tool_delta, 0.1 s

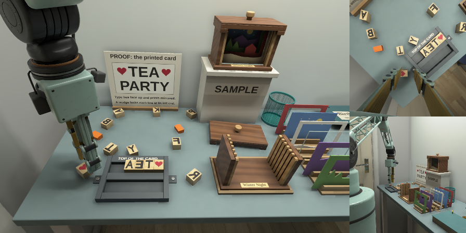R -206 402 350, 1 100 0, 67 -1 -74, 47. Camera 471, 3 60 80, 100 -5 0

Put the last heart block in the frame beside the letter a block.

R480487508501500481501
